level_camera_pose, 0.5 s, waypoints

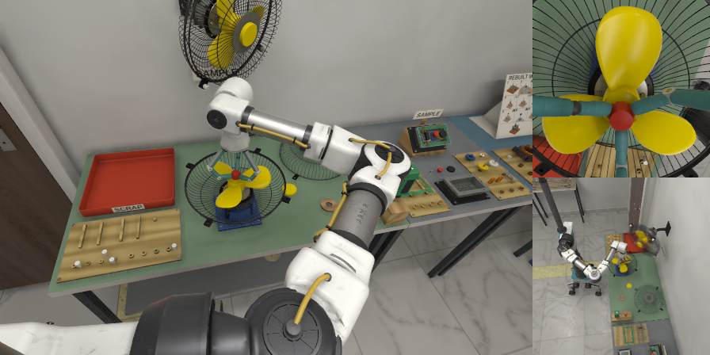R -58 644 601, 0 100 -1, -7 -1 -100, 24, tips 0 -18 166, 16 9 166, -17 10 166. Base. Camera 1601, 4 72 69, 100 -6 0
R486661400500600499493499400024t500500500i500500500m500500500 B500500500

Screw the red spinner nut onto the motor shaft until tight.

R486661400500600500419500442009t500510495i480490487m520493488
